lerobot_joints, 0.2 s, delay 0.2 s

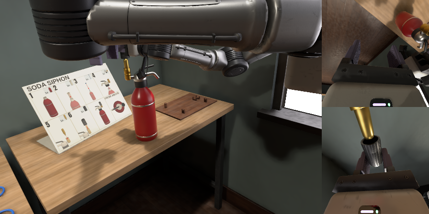R joints 58 -9 -64 81 -32 -73 -112, 634 157 395, 100 6 0, -6 100 0, 33. L joints 96 53 -85 97 95 -99 -116, 539 308 388, 0 0 -100, 32 -95 0, 70. Torso joints 379. Base. Camera -56 693 518, 64 -65 -40, -73 -67 -8
{"right_j1.pos": 58.2, "right_j2.pos": -9.2, "right_j3.pos": -64.1, "right_j4.pos": 80.7, "right_j5.pos": -32.2, "right_j6.pos": -73.0, "right_j7.pos": -111.7, "right_grip.pos": 35, "left_j1.pos": 96.3, "left_j2.pos": 52.8, "left_j3.pos": -85.4, "left_j4.pos": 97.3, "left_j5.pos": 95.0, "left_j6.pos": -98.9, "left_j7.pos": -116.3, "left_grip.pos": 75, "t1.pos": 379.3, "forward.pos": 0.0, "left.pos": 0.0, "turn_left.pos": 0.0}

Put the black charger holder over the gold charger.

{"right_j1.pos": 57.6, "right_j2.pos": -9.1, "right_j3.pos": -64.6, "right_j4.pos": 80.4, "right_j5.pos": -32.5, "right_j6.pos": -72.7, "right_j7.pos": -111.2, "right_grip.pos": 24, "left_j1.pos": 96.3, "left_j2.pos": 52.8, "left_j3.pos": -85.4, "left_j4.pos": 97.3, "left_j5.pos": 95.0, "left_j6.pos": -98.9, "left_j7.pos": -116.3, "left_grip.pos": 75, "t1.pos": 379.4, "forward.pos": -0.2, "left.pos": 0.0, "turn_left.pos": 0.0}
